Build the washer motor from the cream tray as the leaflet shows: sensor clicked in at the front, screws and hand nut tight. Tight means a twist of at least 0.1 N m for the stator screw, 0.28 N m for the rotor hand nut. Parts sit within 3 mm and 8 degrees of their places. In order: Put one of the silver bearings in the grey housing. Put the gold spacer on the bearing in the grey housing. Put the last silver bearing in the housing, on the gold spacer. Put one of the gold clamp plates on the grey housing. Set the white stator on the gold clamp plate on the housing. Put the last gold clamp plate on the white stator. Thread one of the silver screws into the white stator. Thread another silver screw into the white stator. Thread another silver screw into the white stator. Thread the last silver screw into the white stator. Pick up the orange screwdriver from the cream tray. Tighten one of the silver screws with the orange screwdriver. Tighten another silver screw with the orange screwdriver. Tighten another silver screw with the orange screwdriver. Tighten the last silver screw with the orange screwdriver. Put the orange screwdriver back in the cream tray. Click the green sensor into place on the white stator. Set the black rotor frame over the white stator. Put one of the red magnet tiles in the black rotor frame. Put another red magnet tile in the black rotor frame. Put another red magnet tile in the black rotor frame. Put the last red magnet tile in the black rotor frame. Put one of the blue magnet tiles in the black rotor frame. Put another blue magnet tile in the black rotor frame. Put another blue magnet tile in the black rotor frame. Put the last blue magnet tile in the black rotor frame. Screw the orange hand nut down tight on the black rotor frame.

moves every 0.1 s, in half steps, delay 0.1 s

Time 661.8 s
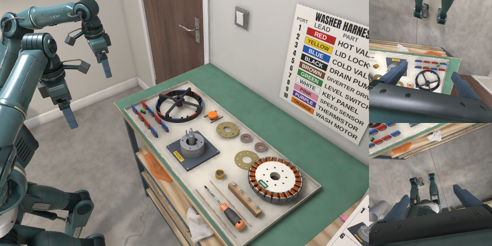C542 R409629406501600499545499411110e402596335 L418634475500600501455499589110e346595491

hold
B501499500
B503496501
B506493501
B509489502
B511485503
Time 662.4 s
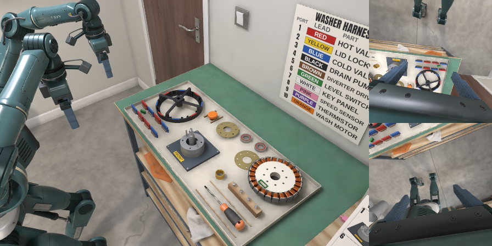C542 R410629405501600499545499411110e404596334 L419634475500600501455499589110e348595491

B514481504
B517478504
B519475504
B521472505
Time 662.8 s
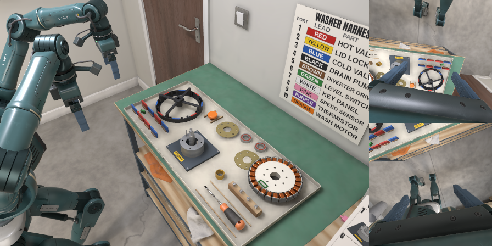C542 R419629402501600499546499411110e413596331 L427634471500600501454499589110e356595487

B524470506
B526468506
B527465506
B528463506
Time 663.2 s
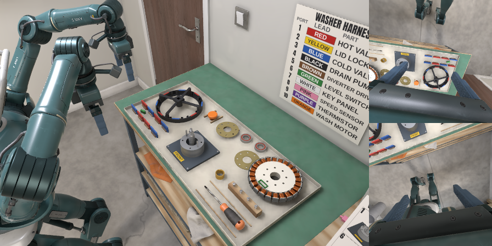C542 R434629397501600499548499412110e429596326 L441634466500600501452499588110e369595481

B529462507
B530462507
B530461507
B530461507
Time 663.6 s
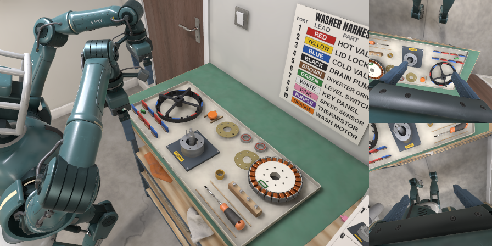C542 R452629390501600499549499413110e449596319 L458634460500600501451499587110e386595473

B530461507
B530462507
B529463507
B528464507
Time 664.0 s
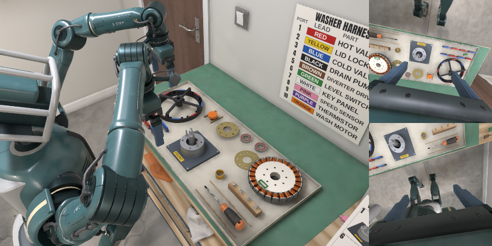C542 R472629384501600499551499414110e470596313 L476634454500600501449499586110e403595465

B527465506
B526466506
B524469506
B521472505
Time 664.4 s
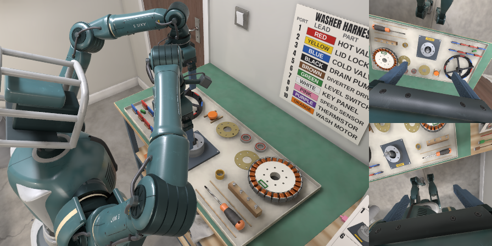C542 R489629379501600500553499415110e489596308 L492634449500600501447499585110e420595459

B519475505
B517478504
B515481503
B512485503
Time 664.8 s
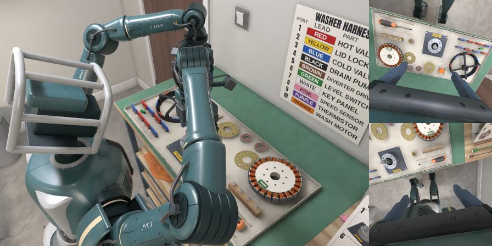C542 R502629375501600500554499416110e503596304 L504634445500600501446499584110e431595454

B509488502
B506492502
B503496501
hold
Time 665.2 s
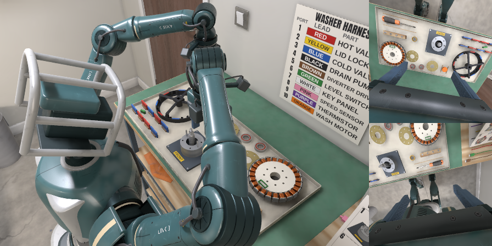C542 R509629374501600500555499416110e510596303 L510634444500600501445499584110e437595452

hold
hold
hold
R507512514501502498460 L488506512500498500500
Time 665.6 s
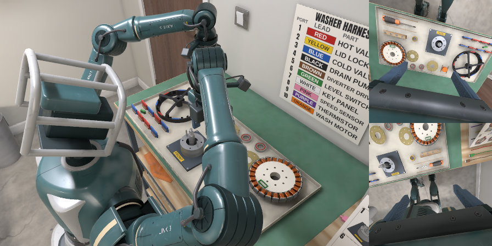C542 R509629374501600500555499416110e510596303 L510634444500600501445499584110e437595452

R514528528502504496460 L473512528500496500500
R525548550502508494460 L456522548500492500500
R532564568505510493460e516500544 L440530564500490500500
R540578580507512490500e517502557 L429536576500488500500e425516570
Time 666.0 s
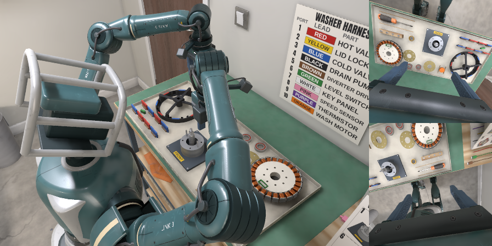C542 R512635380503600501552499415091e512596306 L505637449500600501443499582110e431595457

R543584588507512488500e518506566 L419540583500488500500e418526571
R546588591507512488500e518510575 L418542585499488502500e418540571
R547586589507514488500e516514581 L418540585499486502500e420544566
R547588589507514488500e515518587 L418540585499486502500
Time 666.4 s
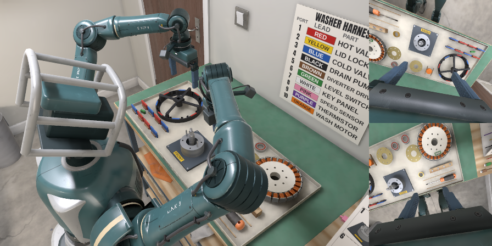C542 R521652398511599504544499410060e515597320 L489645466500600501436500577110e414600472

R546586591507514488500e512524590 L417540584500488500500e419556553
R546586591505514487500e508532595 L417540584500488500500
R547586589505512487500e505538596 L418542585499486502500
R547588589505512487500e501546596 L421540579499486502500e432562528
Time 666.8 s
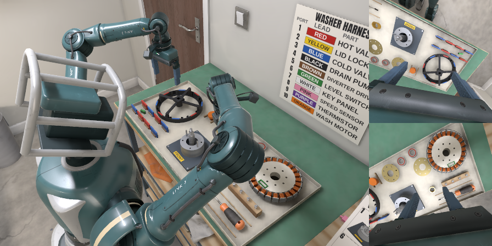C542 R530670417520598506535499406060e518602340 L471654484501600500429500570110e397611483

R547586589505514487500 L428536574500488500500e439568526
R546586591505514487500 L438532565502490501500
R546584591506512485500e499588591 L450524551501492503500
R545582584505512487500e495600583 L466516533
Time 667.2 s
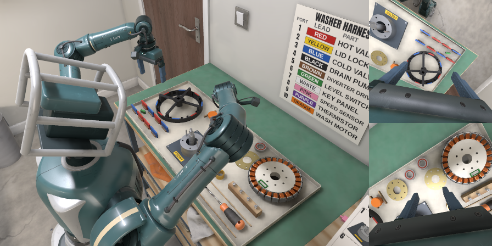C542 R540689436529596506525499403060e517614361 L456661500501600500423501564110e383624488

R543578579505512489500e489608578 L480510522500498500500
R536564568505510489500e483602567 L489506511500498500500
R529552556504508491500e475592554
R521536537501506492500e474574541
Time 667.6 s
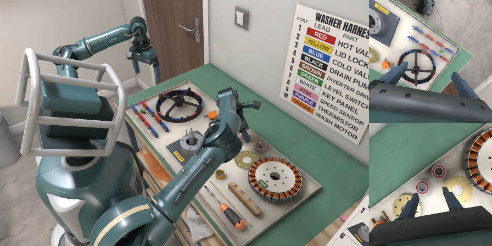C542 R549705452537593506517500401060e515636377 L450664505500600500421500562110e379628489

R514522523e479550524 L500498500
R508510512
hold
hold
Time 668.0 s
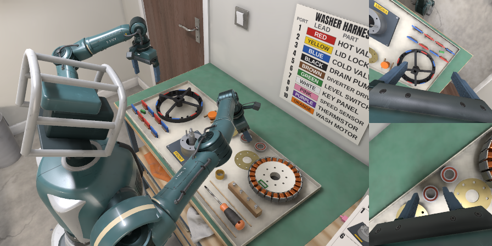C542 R552711458540592505514500401060e511648384 L450664505500600500421500561110e380628489

hold
R498512499503500499500
R496524498
R496526498
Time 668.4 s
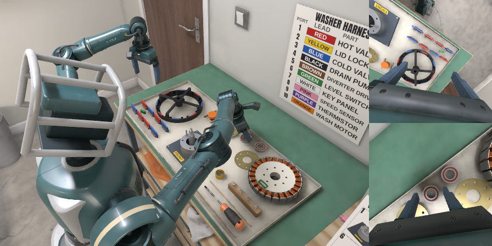C542 R552711458540591506515500401060e511648383 L450664505500600500421500561110e380628489

R498520499
R497512501
hold
R500500500
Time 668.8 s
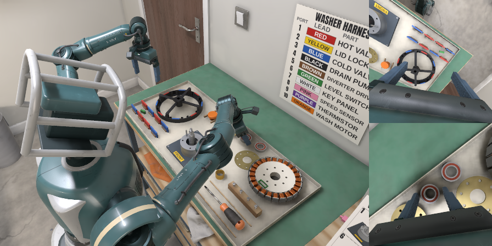C542 R551716458540591507515501401060e511650383 L450664505500600500421500561110e380628489

R501500498500502500460
R501500498500502500460
R500500500500500500460
R500500500500498500460
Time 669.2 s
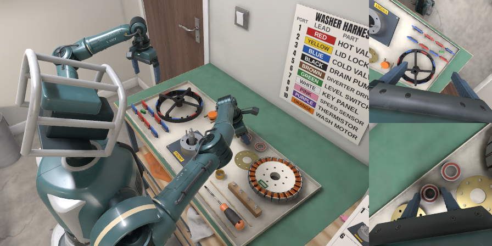C542 R551716458540591506514501401048e511650383 L450664505500600500421500561110e380628489

R500500500500500500490
R500500500500500500490
R499500502500500500490
hold
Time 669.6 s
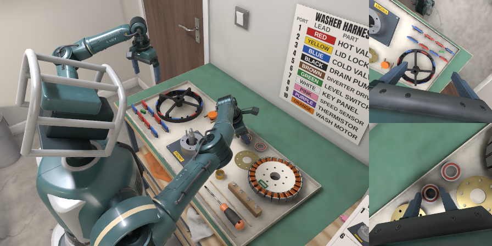C542 R551716458540591506514501401046e511650383 L450664505500600500421500561110e380628489

R500500500
hold
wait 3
R500482500
R500462500
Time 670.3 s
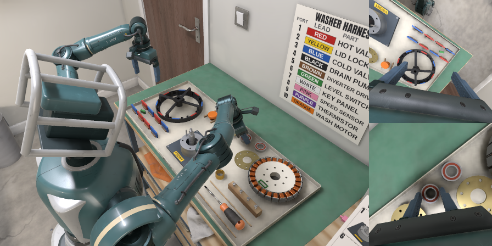C542 R551716458540591507514501401046e511650383 L450664505500600500421500561110e380628489

R498434499 L500500500
R492414499500502500500
R477398497498506499500
R460394492498512499500
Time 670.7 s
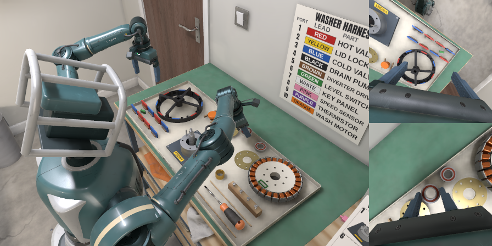C542 R551703458541591506514501401046e512642382 L450664505500600500421500561110e380628489

R435404485500518500500
R413426480499524502500
R396454478497528501500
R385476475497530501500
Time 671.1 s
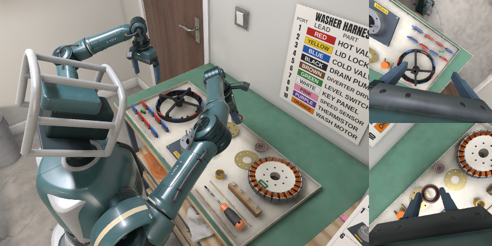C542 R538683455541591501501501400046e509629380 L450664505500600500421500561110e380628489

R381492473497532501500e465462505
R381498473499532502500
R389502475499532502500
R399508477499528502500
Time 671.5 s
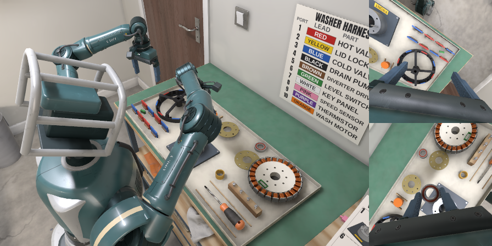C542 R513680450540591492479500402046e502620381 L450664505500600500421500562110e380628489

R425524483498520499500
R450538490498512499500
R476538494499508502500
R492528499
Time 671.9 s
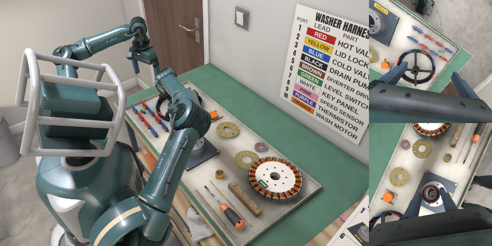C542 R497684446539591485464500407046e497620384 L450664505500600500421500561110e380628489

R498516499
hold
hold
hold
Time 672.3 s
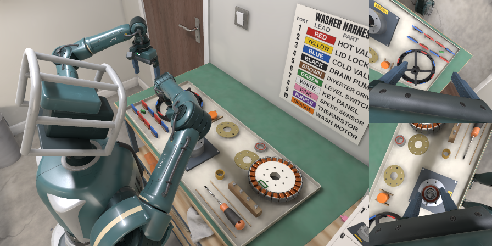C542 R496688446538591484463500407046e497622385 L450664505500600500421500561110e380628489

R499500502
R498500506
R498502506
R499506502
R500510500
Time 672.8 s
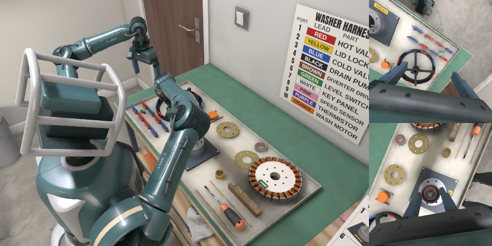C542 R495689446538591484463500407046e496622385 L450664505500600500421500561110e380628489

R500510500
R500510500
R500512500
R500512500
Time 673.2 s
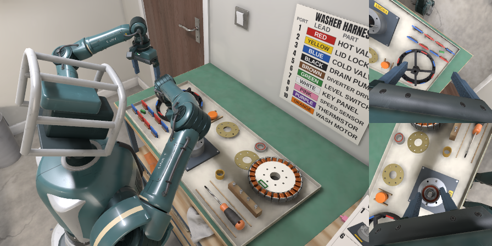C542 R495691446538591484463500407046e497623386 L450664505500600500421500561110e380628489

R500510500
R500510500
R500510500
R501512498e509512499
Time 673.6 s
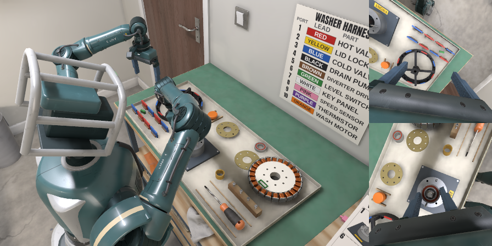C542 R495693446538591484463500407046e497624386 L450664505500600500421500561110e380628489

R501510498e511516500
R501510498500500500500e509514499
R501510498
R503512499
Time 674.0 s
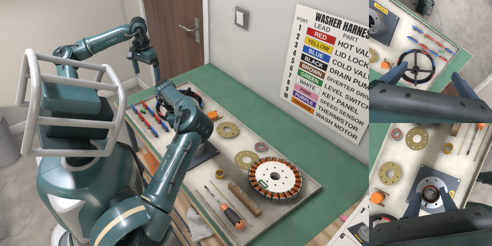C542 R495696446538591485463500407046e498627386 L450664505500600500421500561110e380628489

R503512499
R501512498
R501510498
R501510498
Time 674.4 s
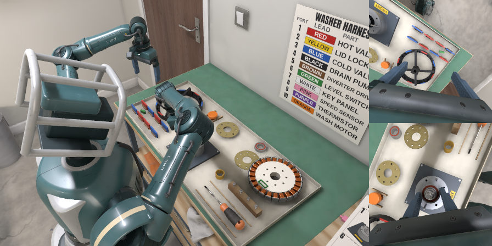C542 R495698446538591485463500407046e499628387 L450664505500600500421500561110e380628489

R503512499
R503512499500500500500
R503510499
R501510498
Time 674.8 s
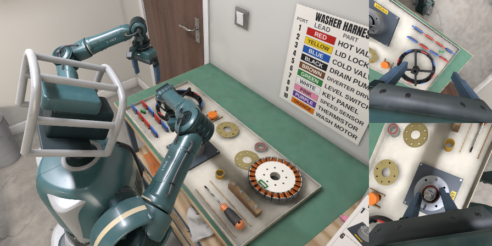C542 R495700446538591485463500407046e499630387 L450664505500600500421500561110e380628489

R501512498
R501510498e506512502
Re506510501
hold
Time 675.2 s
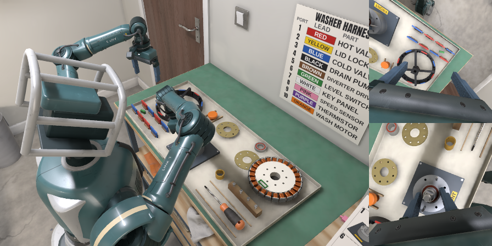C542 R495702446538591485463500407046e499631387 L450664505500600500421500561110e380628489

hold
R503500499500500500511
hold
R500500500
hold
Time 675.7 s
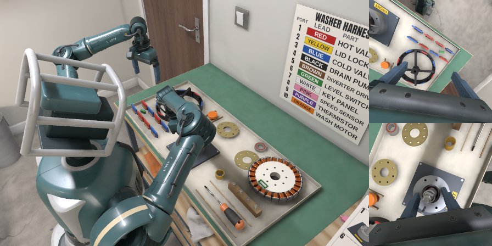C542 R495702446538591485463501407057e500632387 L450664505500600500421500561110e380628489

hold
hold
R500484500
R500464500
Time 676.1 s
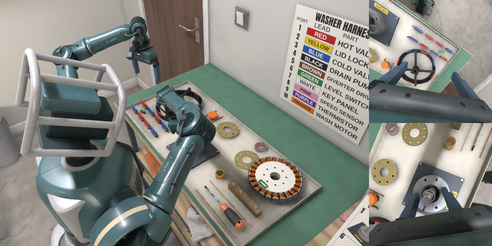C542 R495702446538591485463500407057e500632387 L450664505500600500421500561110e380628489

R500436500
R504418495499500502491
R521422472502500510500
R540442445506500518500
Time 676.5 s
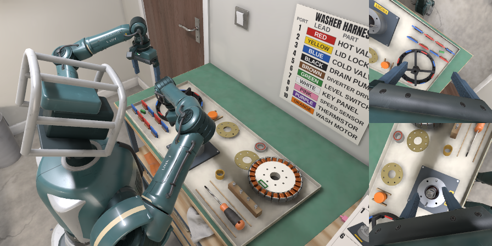C542 R495690446537592485463500407056e500626385 L450664505500600500421500561110e380628489

R559470423510500524500
R565490413512500529500
R567500409511502531500
R566506411511502531500
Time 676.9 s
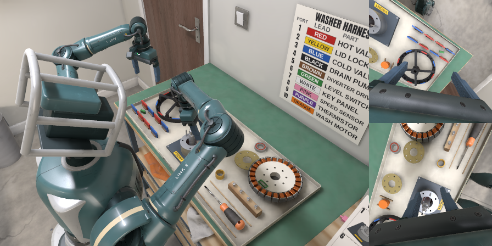C542 R506682431522597492463501407048e518620366 L450664505500600500421500561110e380628489

R559522417510500528500
R549544430508500523500e550538404
R531572459503500514500e530540450
R511590485e517542490
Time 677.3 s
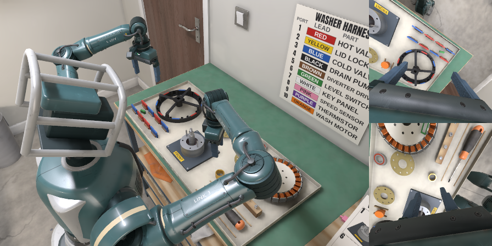C542 R519687414502600500463501407048e533626341 L450664505500600500421500561110e380628489

R501586498
R500570500
R500548500
R500532500
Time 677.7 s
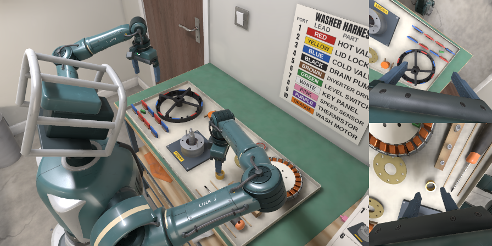C542 R520704412500600499463499407048e536635341 L450664505500600500421500561110e380628489

R500514500
hold
R500500500
hold
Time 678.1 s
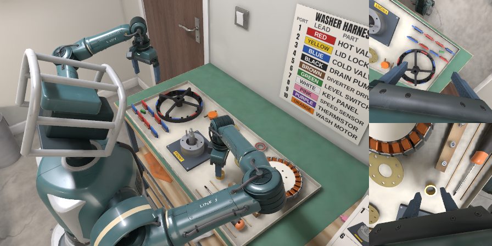C542 R520708412500600499463499407048e536637341 L450664505500600500421500561110e380628489

R500504500
R498516499502500501500
R496530498
R498534499
R498530499
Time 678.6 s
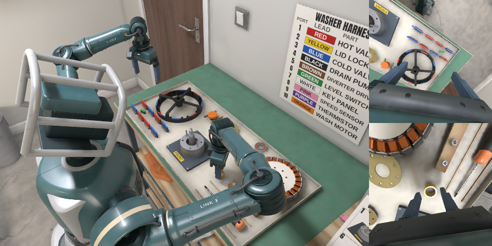C542 R520712412500600500463500407048e537639341 L450664505500600500421500561110e380628489

R500518500
hold
hold
R500498500501500498460
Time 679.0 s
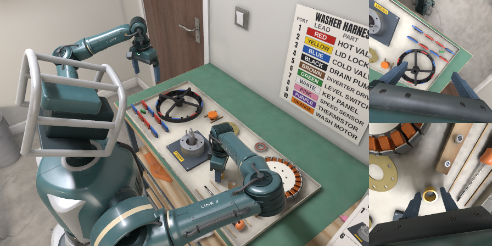C542 R520716412500600500463500407048e537641342 L450664505500600500421500561110e380628489

R500500500500500500460
R500500500500500500460
R500500500500500500465
hold
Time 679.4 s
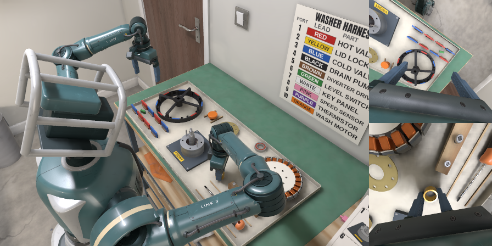C542 R520716412500600500463500407033e537641342 L450664505500600500421500561110e380628489

hold
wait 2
R500482500
R500462500
R500434500
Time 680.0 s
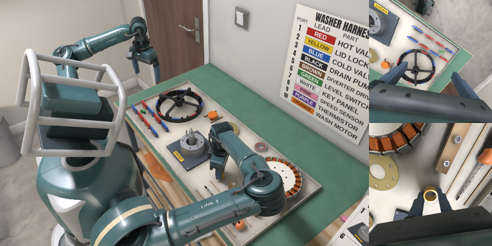C542 R520713412500600500463500407032e537640342 L450664505500600500421500561110e380628489

R499414502e491454492
R493394510e486446498
R484388522e479446513
R468402545
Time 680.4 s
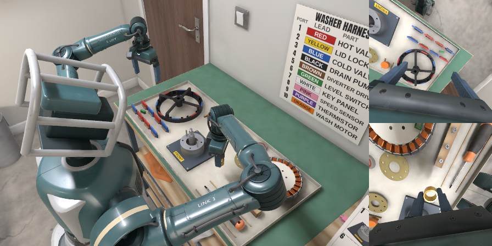C542 R519694413500600501463501407032e535631340 L450664505500600500421500561110e380628489

R451424568
R438456585
R432480593500502500500
R434496594
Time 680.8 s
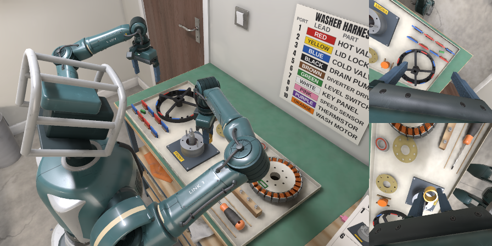C542 R508680428500600500463500407032e528624353 L450664505500600500421500561110e380628489

R440502585
R452516567
R468530545e469512543
R485534524
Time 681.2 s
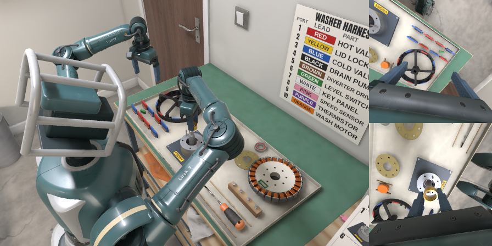C542 R496682444500600499462500407032e516626371 L450664505500600500421500561110e380628489

R496528509
R500516500
R500506500
hold
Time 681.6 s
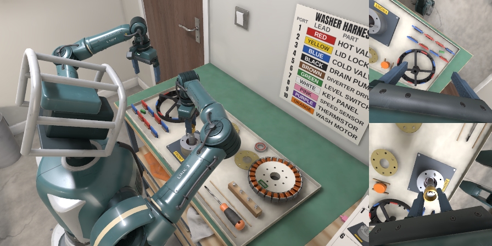C542 R495687446500600500462500407032e515628374 L450664505500600500421500561110e380628489

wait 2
R501502498
R502504496
R503508497
R501510498
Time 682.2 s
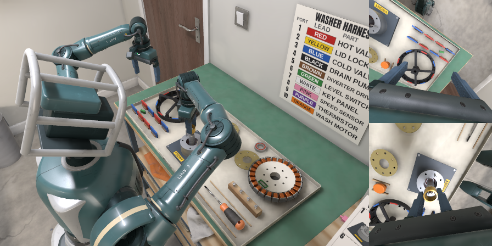C542 R495688446500600500462500407032e515628374 L450664505500600500421500561110e380628489

R500510500
R500510500
R500512500
R500512500
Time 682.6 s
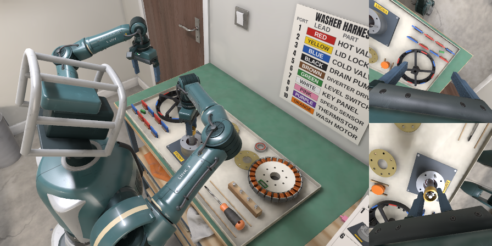C542 R496690446500600500462500407032e515629374 L450664505500600500421500561110e380628489

R500510500
R500510500
R500510500
R500512500
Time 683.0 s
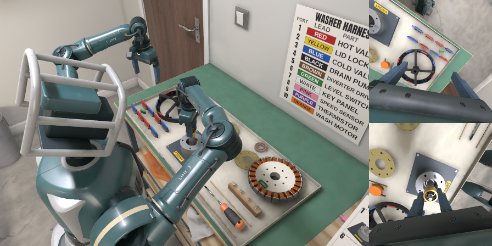C542 R496692446500600500462500407032e516630374 L450664505500600500421500561110e380628489

R500512500
R501512498
R501510498
R501512498
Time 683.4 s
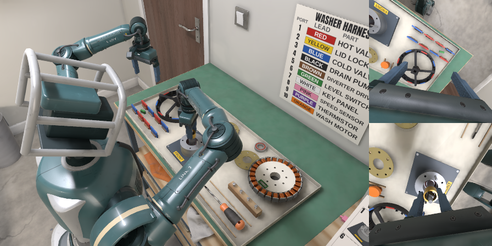C542 R495695446500600500462500407032e516632375 L450664505500600500421500561110e380628489

R501512498
R501510498
R501510498
R501512498
